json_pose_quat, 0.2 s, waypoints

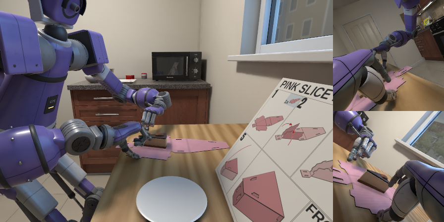R 410 -57 35, 41 44 -80, 40 71 58, 37, tips 15 12 124, 15 84 126, 6 43 75, -9 31 73. L 363 112 23, -17 -58 -80, -1 81 -59, 9, tips 15 -30 124, 15 -65 125, 6 -44 74, -9 -31 73. Base. Camera 594 -600 310, -18 95 -26, 98 18 -1
{"right": {"position": [0.410, -0.057, 0.035], "rotation": [0.142, 0.260, 0.913, 0.279], "gripper": 0.037, "thumb": [0.015, 0.012, 0.124], "index": [0.015, 0.084, 0.126], "middle": [0.006, 0.043, 0.075], "ring": [-0.009, 0.031, 0.073]}, "left": {"position": [0.363, 0.112, 0.023], "rotation": [0.080, -0.023, -0.948, 0.308], "gripper": 0.009, "thumb": [0.015, -0.030, 0.124], "index": [0.015, -0.065, 0.125], "middle": [0.006, -0.044, 0.074], "ring": [-0.009, -0.031, 0.073]}, "base": [0.000, 0.000, 0.000]}

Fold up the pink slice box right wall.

{"right": {"position": [0.411, -0.049, 0.036], "rotation": [0.142, 0.260, 0.913, 0.280], "gripper": 0.040, "thumb": [0.015, 0.009, 0.124]}, "left": {"position": [0.366, 0.105, 0.023], "rotation": [0.081, -0.019, -0.949, 0.305], "gripper": 0.012, "thumb": [0.015, -0.028, 0.125], "index": [0.015, -0.066, 0.125], "ring": [-0.009, -0.032, 0.073]}}
